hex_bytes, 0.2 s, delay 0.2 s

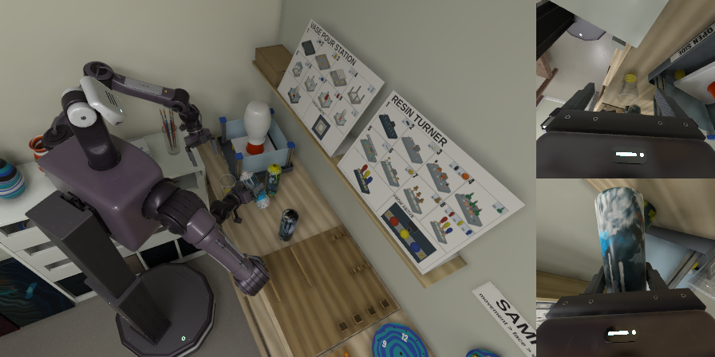R 36 1025 782, 61 20 76, -69 61 39, 64. L -189 1012 916, 32 86 -39, 68 8 73, 110. Base. Camera 1174, 7 78 63, 100 -9 0

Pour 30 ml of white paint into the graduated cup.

7918757D28807D95CB8228057FC7FC800800800000800800800
